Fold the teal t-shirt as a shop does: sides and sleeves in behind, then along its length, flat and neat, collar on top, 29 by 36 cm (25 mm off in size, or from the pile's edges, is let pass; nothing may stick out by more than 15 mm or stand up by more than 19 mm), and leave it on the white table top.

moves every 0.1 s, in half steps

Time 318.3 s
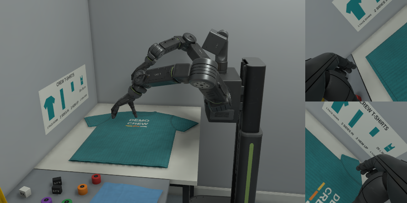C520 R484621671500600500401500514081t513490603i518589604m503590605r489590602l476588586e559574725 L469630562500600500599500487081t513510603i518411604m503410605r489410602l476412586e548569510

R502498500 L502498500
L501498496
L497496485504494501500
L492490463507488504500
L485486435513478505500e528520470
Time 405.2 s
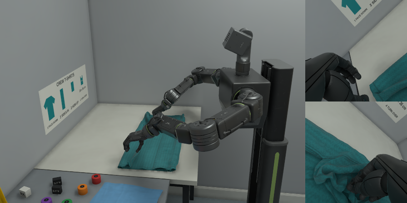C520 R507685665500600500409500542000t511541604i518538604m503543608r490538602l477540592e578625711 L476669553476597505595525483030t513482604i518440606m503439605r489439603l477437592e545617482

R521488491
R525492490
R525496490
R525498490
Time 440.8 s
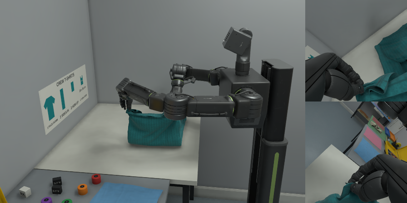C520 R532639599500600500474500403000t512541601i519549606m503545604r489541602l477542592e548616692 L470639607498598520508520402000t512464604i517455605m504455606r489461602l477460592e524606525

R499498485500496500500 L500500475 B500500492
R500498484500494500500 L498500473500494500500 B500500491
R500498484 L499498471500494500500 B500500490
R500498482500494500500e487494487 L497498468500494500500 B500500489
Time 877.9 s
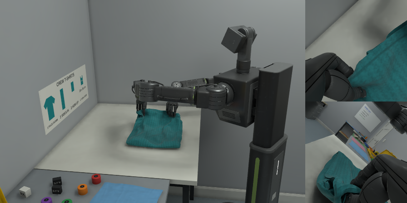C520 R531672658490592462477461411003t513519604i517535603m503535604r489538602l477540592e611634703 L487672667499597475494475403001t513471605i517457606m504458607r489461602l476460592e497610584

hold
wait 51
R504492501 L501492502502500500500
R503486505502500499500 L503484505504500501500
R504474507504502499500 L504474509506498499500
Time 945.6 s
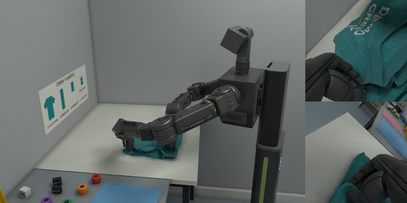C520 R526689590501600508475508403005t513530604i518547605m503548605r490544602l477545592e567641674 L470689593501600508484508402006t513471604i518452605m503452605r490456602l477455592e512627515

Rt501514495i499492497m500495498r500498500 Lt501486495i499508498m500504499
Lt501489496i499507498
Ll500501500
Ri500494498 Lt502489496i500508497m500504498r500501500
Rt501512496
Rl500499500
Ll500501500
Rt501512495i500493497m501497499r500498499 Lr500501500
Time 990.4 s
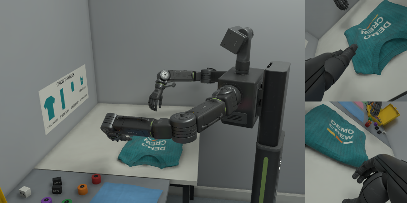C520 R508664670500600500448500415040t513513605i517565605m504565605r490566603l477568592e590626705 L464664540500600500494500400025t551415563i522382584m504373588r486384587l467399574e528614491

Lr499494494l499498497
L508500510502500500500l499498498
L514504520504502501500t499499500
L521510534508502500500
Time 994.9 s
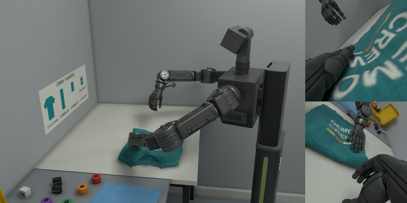C520 R508664670500600500448500415040t513513605i517565605m504565605r490566603l477568592e590626705 L485697606504593536489537408025t547413563i522380582m504371585r485378582l466396571e515634512

hold
Lt501500500
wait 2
L502502500
L502504500t499499500
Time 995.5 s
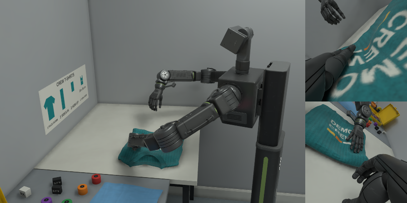C520 R508664670500600500448500415040t513513605i517565605m504565605r490566603l477568592e590626705 L485698606504593536489537408025t548413563i522380582m504371585r485378582l466396571e516635512

L502506500
L502508500
L502508500
L502508499
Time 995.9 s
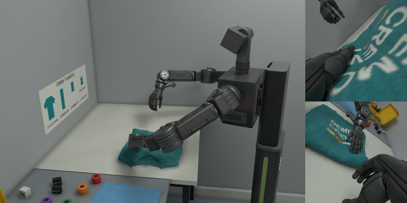C520 R508664670500600500448500415040t513513605i517565605m504565605r490566603l477568592e590626705 L485699606504593536490537408025t547413563i522380582m504371585r485378581l466396571e516635513

Lm500501501
hold
L502500500
hold
hold
hold
Lm500501501
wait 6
L502500500
L502502500
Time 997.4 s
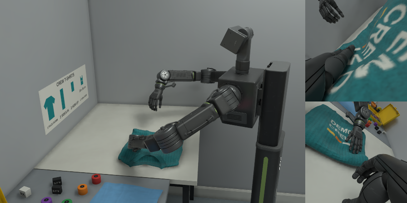C520 R508664670500600500448500415040t513513605i517565605m504565605r490566603l477568592e590626705 L485700606504593536489537408025t547413563i522380582m504371586r485378581l466396571e516636513

L502506500
L502506500
L502506500
L502506500
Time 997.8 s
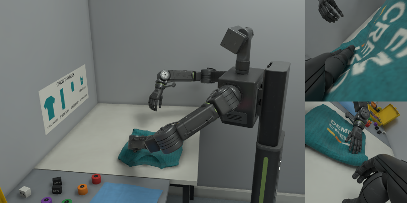C520 R508664670500600500448500415040t513513605i517565605m504565605r490566603l477568592e590626705 L485701606504593536489537408025t547413563i522380582m504371585r485378581l466396571e516636513

Lm499501501
Lr500501501
hold
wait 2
L502496499i500500499
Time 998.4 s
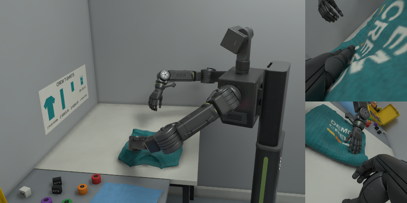C520 R508664670500600500448500415040t513513605i517565605m504565605r490566603l477568592e590626705 L485701606504593537489537408025t547413563i522380582m503371585r485378582l466396571e516637513

L502490499r501501501
L502480499m500502502
L502472500e492478498
L502464500i500500501
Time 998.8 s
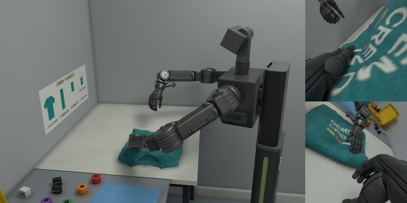C520 R508664670500600500448500415040t513513605i517565605m504565605r490566603l477568592e590626705 L486698606504593536489537408024t547413563i522380581m503372587r486379583l466396571e516635512

L502456500m501500500r500499499
L502452500m500499499
L502452500
L502456500m500499499
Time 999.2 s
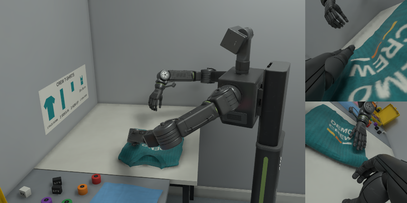C520 R508664670500600500448500415040t513513605i517565605m504565605r490566603l477568592e590626705 L486691606504593536489536407024t547413563i522380582m503372586r486378582l466396571e515631511

L502460500
L502468500
L502476500
L502484499
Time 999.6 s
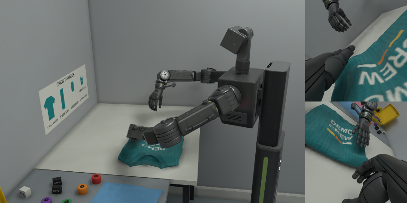C520 R508664670500600500448500415040t513513605i517565605m504565605r490566603l477568592e590626705 L486686606504593536490536407025t547413563i522380582m504371586r486378582l466396571e515628510

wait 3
L502498500
hold
Ri500501500
Rt513505500i501509500m500504501r500501500
Rt535524494i502526496m500514502r499510500l499503500
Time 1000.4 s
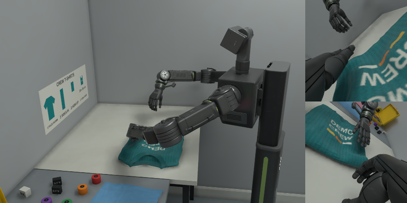C520 R508664670500600500448500415041t515513605i518567605m504566606r490566603l477568592e590626705 L485686606504593536489536407025t547413563i522380582m504371586r486378582l466396571e515628509

Rt544543481i504545484m500542495r498523499l496513497
Rt532556467i504541480m500555483r497541490l493523491
Rt505555462i503530480m500542484r497541484l492525487
Rt489537473i501513489m500524484r498531482l494521485
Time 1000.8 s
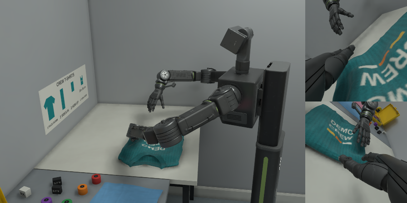C520 R508664670500600500448500415036t562568575i522614588m503619595r487605596l470588584e590626705 L485686606504593536489536407025t547413563i522380582m504371586r486378582l466396571e515628509

Rt490517487i501506494l496513489
Rt491506498m500505495r499507493l498508492
R502500499t495502500m500503497
R504502491498500501500 L501498502
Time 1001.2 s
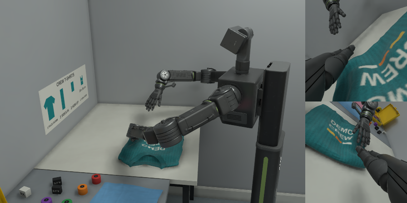C520 R508664670500600500448500415026t549586563i523620582m503629586r485621583l467602572e590626705 L485686606504593536489536407025t547413563i522380582m504371586r486378582l466396571e515628509

R509506480496498501500t498501499r500501499l500501499 L501498506
R514512466493494502500 L500498510498500500500
R519518453493492504500 L499498514
R525524440490490506500 L498498518
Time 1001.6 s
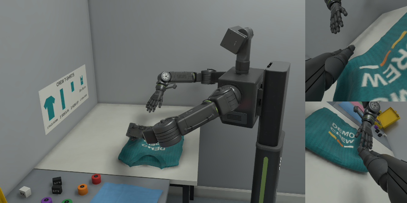C520 R509665665499600497450497413025t547587562i523620582m503629586r485622582l466603571e591628705 L485686607504593536490536407025t547413563i522380582m504371586r486378582l466396571e514628510

R529528429488488505500 L499498522498500501500
R533530422486488507500 L498496524
R534532420484488506500 L496496526
R534534418484488506500 L496496526498500501500
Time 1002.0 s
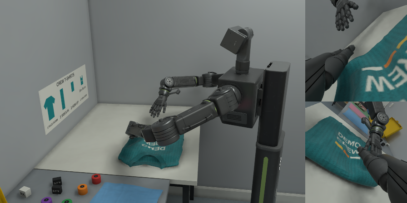C520 R514670653496599491456490411025t547587562i523620582m503629586r485622582l466603571e593633705 L484686610504594535489535407025t547413563i522380582m504371586r486378582l466396571e513628514

R534534418484486506500 L496496526
R532532417484486506500 L496496524
R532532417484486506500 L496498524498500500500
R534532418486486507500 L496498524
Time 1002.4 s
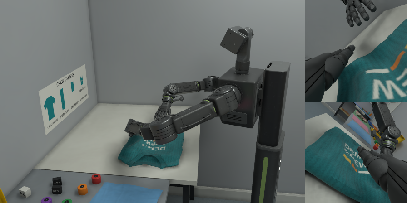C520 R519675642494598483462482409025t547587562i523620582m503629586r485622582l466603571e594640703 L483685614504594534489534407025t547413563i522380582m504371586r486378582l466396571e511628517

R534534418486486507500e500534482 L498498526498500501500
R534532420486488507500 L498496526498500501500
R532532419486488507500 L496496526
R530530425486488505500 L496496524498500501500
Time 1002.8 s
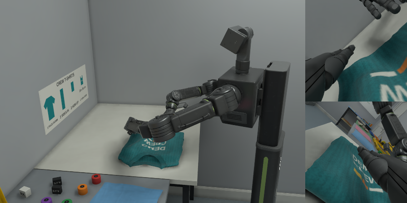C520 R524681627492596474470473408025t547587562i523620582m503629586r485622582l466603571e595645700 L482685618504595532489533406025t547413563i522380582m504371586r486378582l466396571e509628521

R526526434486488505500 L497498520
R523520448 L498498516
R518516459493494504500 L500498510
R512508476495496503500 L501498506
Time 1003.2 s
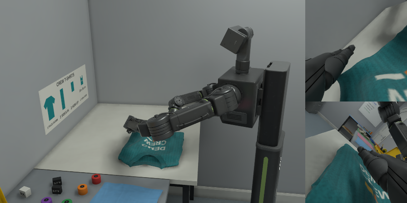C520 R528685617492594468476467409025t547587562i523620582m503629586r485622582l466603571e595650697 L481685621504595532489532406025t547413563i522380582m504371586r486378582l466396571e508628524

R507504487
hold
hold
hold
R502504500 L504502501
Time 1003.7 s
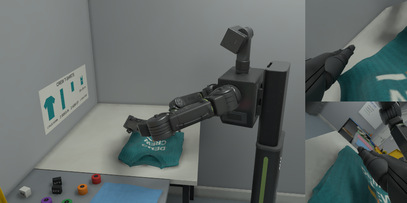C520 R529685616491594467477466409025t547587562i523620582m503629586r485622582l466603571e595651696 L481685622503595532489532406025t547413563i522380582m504371586r486378582l466396571e508628524

R502508500 L504506501e496498507
R502516500 L502514500
R502520500 L502520500
R502526500 L502526500
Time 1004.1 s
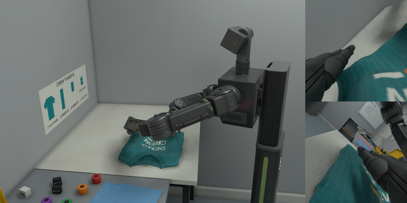C520 R529688616491594467477466409025t547587562i523620582m503629586r485622582l466603571e595652696 L481687622504595532489532406025t547413563i522380582m504371586r486378582l466396571e508628525

R504532499 L502532499
R504536499 L502534499
R502536500 L502534500
R502536500 L502536500
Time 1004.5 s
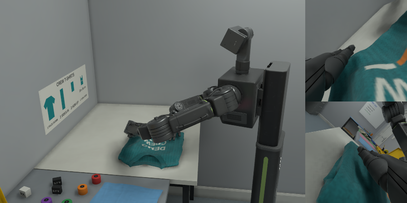C520 R529693616491594467477465409025t547587562i523620582m503629586r485622582l466603571e596655694 L481692622504595532489532406025t547413563i522380582m504371586r486378582l466396571e508632526

R502536500 L502536500
R502532500 L502534500
R502528500 L502528500
R502524500 L502522499
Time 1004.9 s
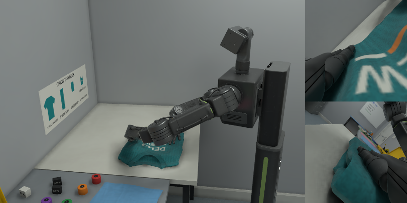C520 R529699616491594467477465409025t547587562i523620582m503629586r485622582l466603571e597657693 L481698622504595532489532406025t547413563i522380582m504371586r486378582l466396571e509636527

R502518500e497502495 L502516500
L502510500
hold
hold
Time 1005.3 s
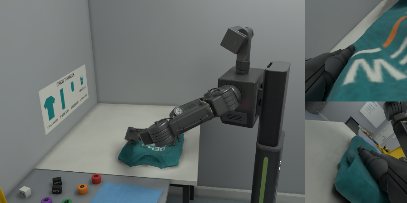C520 R529701616491594466477465409025t547587562i523620581m503629585r485622582l467603571e597658692 L481700622504595532489532406025t547413563i522379581m504371586r486378582l466396571e510637528

Rm500499500
Rm501499499
Rt500500501
hold
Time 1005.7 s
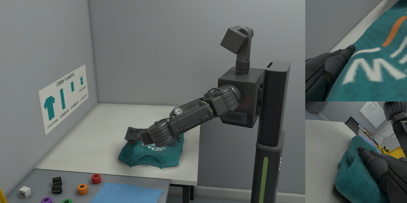C520 R529701616491594466477465409025t547587562i523621581m504629584r485622582l467603571e597658692 L481700622504595532489532406025t547413563i522379581m504371586r486378581l466396571e510637528

Rm500499501
Rm500498503
Ri499500500
R502502499 L502500499
Rt501500500m500500501 L502502500
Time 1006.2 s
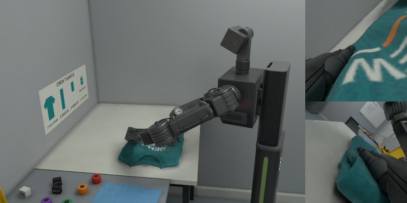C520 R529701616491594466477465409025t547587563i522621581m504628586r485622582l467603571e597658692 L481700622503595532489532406025t547413563i522379581m504371586r486378581l466396571e510637528

R502504500 L502504500
R502504500 L502504500
Rt498501500m500500501
Rt497501500i500499501 Li500501501
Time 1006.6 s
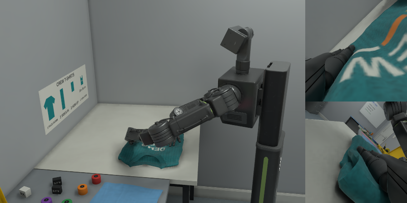C520 R529701616491594466477465409026t547587563i522621581m504629585r485622581l467603571e597658692 L481701622503595532489532406025t547413563i523379581m504371586r486378581l466396571e510637528

hold
Ri501499501m499500500r500499501 Li500502501
Rt502499500
Rm499500499
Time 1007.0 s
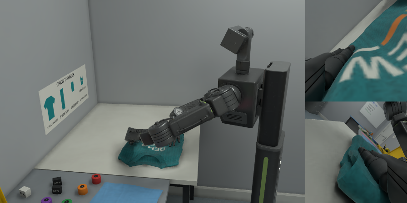C520 R529701616491594466477465409025t545588562i522621581m503630585r485622581l467603571e597658692 L481701622503595532489532406025t547413563i522380581m504371586r486378581l466396571e510638528

Li500501502
Rm500500499 Li500502502
Rt501500500 L502498500i500502502
R502488500m500501498 L502486500i500501501
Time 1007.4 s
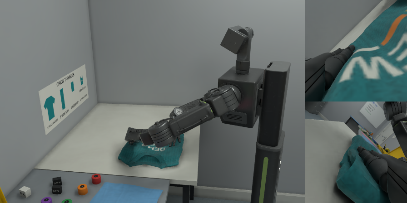C520 R529701616491594466477465409025t547587562i523620581m503629586r485622582l467603571e597658692 L481701622504595532489532406024t547413563i522381582m504371586r486378581l466396571e510638528

R502472500 L502472500i500501502
R502450500m500501497 L502450500
R502436500t499500500m500501497 L502434500i500500501e488454489
R502434500m500501498 L502434499i500499499e491454486
